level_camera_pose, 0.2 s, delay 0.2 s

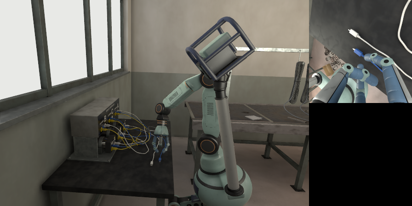R 50 549 1037, -5 91 -40, 8 41 91, 28, tips 0 28 102, 17 9 147, -16 9 146. Base. Camera 599, 1 24 97, 100 -3 0
R512637509495591460508541591028t500500500i500500500m500500500 B500500500

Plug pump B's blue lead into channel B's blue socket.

R512639508495591460508541591029m499500501
